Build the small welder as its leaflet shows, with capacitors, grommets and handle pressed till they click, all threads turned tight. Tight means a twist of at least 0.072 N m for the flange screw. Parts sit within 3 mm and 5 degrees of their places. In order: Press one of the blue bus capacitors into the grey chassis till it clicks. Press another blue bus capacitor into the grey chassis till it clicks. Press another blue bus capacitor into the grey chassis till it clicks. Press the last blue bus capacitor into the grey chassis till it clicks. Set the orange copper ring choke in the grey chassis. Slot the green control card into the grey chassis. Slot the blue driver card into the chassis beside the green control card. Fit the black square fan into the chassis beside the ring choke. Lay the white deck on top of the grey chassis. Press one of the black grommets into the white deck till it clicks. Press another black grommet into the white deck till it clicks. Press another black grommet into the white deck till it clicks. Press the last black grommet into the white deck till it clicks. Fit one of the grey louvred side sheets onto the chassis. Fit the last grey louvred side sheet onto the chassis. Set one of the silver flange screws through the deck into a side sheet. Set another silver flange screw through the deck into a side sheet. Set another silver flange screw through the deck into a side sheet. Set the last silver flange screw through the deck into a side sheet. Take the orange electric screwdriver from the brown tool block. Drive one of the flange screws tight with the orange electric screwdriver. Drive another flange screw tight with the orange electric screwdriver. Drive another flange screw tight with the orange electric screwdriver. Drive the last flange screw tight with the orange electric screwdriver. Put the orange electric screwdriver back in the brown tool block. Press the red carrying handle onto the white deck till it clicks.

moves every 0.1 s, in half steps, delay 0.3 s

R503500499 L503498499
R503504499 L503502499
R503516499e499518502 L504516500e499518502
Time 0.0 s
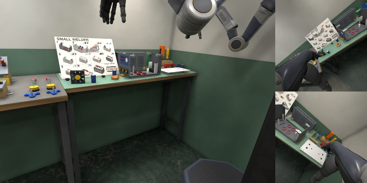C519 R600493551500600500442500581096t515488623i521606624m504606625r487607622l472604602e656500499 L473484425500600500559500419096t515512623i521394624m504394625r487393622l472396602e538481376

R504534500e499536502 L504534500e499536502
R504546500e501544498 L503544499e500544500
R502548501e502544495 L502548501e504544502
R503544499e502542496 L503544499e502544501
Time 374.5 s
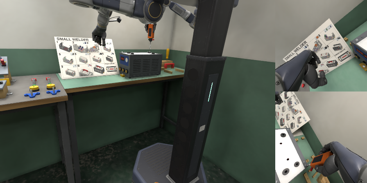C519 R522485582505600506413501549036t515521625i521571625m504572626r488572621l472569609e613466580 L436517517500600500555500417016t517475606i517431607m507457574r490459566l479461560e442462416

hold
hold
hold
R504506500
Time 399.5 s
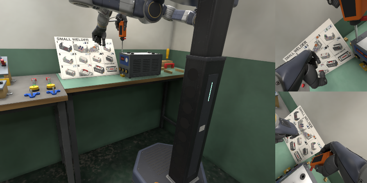C519 R466485546504600506415500552036t516521624i521572625m504572625r487572622l472569609e554454566 L436517517500600500555500417016t517475606i517431607m507457574r490459566l479461560e442462416

hold
hold
hold
hold
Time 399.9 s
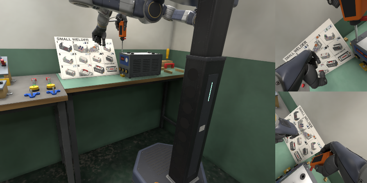C519 R466485546504600506415500552036t516521624i521572625m504572625r487572622l472569609e554454566 L436517517500600500555500417016t517475606i517431607m507457574r490459566l479461560e442462416

hold
hold
hold
R504504500501502498500
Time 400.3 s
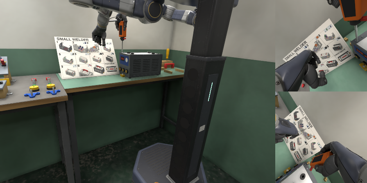C519 R466485546504600506415500552036t517521624i521572625m504572625r487571622l472569609e554454566 L436517517500600500555500417016t517475606i517431607m507457574r490459566l479461560e442462416

hold
R503504499500502500500
hold
R504504500
hold
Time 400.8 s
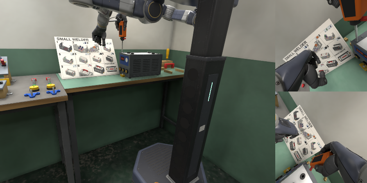C519 R466485546504600507415500553036t517521624i521572625m504572625r487571622l472569609e554454566 L436517517500600500555500417016t517475606i517431607m507457574r490459566l479461560e442462416

R503498499500500500500
hold
R503498499
Rt507534488m501490497
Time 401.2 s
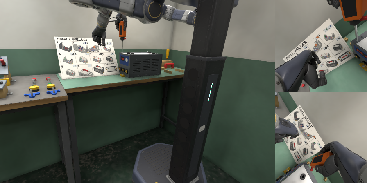C519 R466485546504600507415500552036t515521624i521572625m504572625r487572622l472569609e554454566 L436517516500600500555500417016t517475606i517431607m507457574r490459566l479461560e442462416

hold
hold
L503496499
R505494498500496500500 L497484497
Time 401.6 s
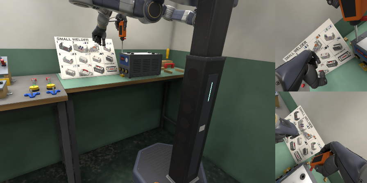C519 R466485546504600507414500552036t517521624i521572625m505572625r487572622l472569609e554454566 L436517517500600500555500417016t517475606i517431607m507457574r490459566l479461560e442462416

R505488498500492500500 L485474490500502500500
R504480500 L460480475500504500500
R503470497501504503500 L437490464500504500500
R505460493501508503500 L427496456500506500500e516516470
